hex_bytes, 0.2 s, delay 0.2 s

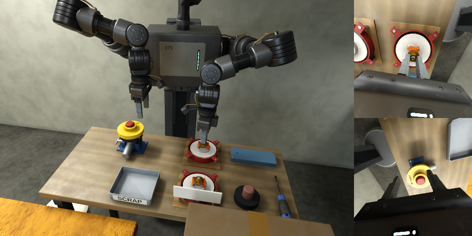R -128 501 799, 0 100 0, -19 0 -98, 70. L 121 604 750, 0 100 -1, 30 1 95, 17. Base. Camera 1552, 1 56 83, 100 -2 0

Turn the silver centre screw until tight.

8008008008008008005E38037FF803806806278D7C800800800
